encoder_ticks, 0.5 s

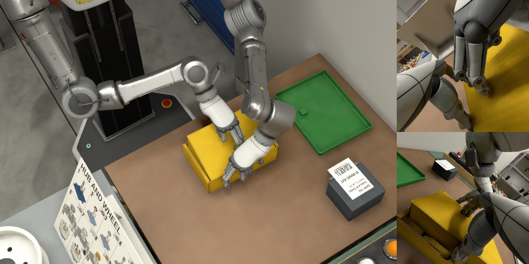R joints 31 4 -65 91 -10 -83 71, 556 105 102, 9 1 -100, 99 8 9, 85, tips 10 -3 133, 26 97 136, 7 99 135, -11 43 70. L joints 38 18 -30 71 64 -74 -56, 661 86 63, 0 0 -100, -8 100 0, 101, tips 9 10 133, 25 -103 137, 7 -113 135, -11 -44 71. Torso joints 896. Base. Camera 1364 -412 1646, -47 25 -85, 53 84 -5
2406,2097,1305,3079,1934,1107,2860,85,10,-3,133,26,97,136,7,99,135,-11,43,70,2485,2249,1703,2857,2781,1208,1408,101,9,10,133,25,-103,137,7,-113,135,-11,-44,71,896,0,0,2048

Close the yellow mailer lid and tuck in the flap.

2408,2095,1310,3068,1950,1110,2854,68,10,14,134,26,91,135,7,92,135,-11,44,65,2487,2249,1703,2855,2782,1208,1406,103,9,10,133,25,-104,137,7,-113,135,-11,-43,71,896,0,0,2048
